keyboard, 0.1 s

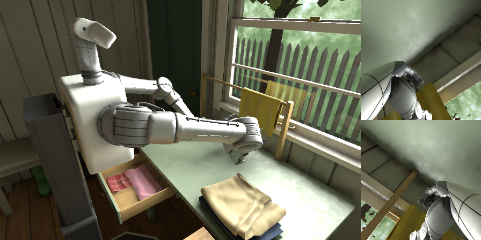R 436 641 1025, 76 -36 54, 30 93 20, 69, tips 12 8 134, 25 93 135, 6 94 135, -12 94 132. L 319 643 1204, 80 -36 47, -31 -93 -18, 68, tips 12 -9 135, 25 -93 136, 7 -93 135, -11 -94 132. Base. Camera 1598, -1 46 89, 100 2 0

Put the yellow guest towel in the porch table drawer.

R> d5 f1 w4 l1 L> d5 f1 w3
